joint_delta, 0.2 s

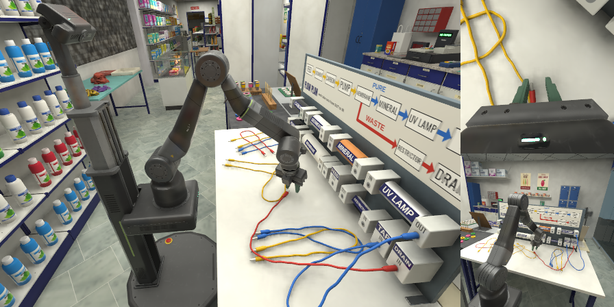R joints 8 39 86 23 45 -69, 586 -77 31, 24 25 -94, 72 -70 0, 33. Torso joints 387. Base. Camera 305 -789 635, 4 86 -51, 100 -7 -5

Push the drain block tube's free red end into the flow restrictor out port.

R501511508522480476500 B500500500
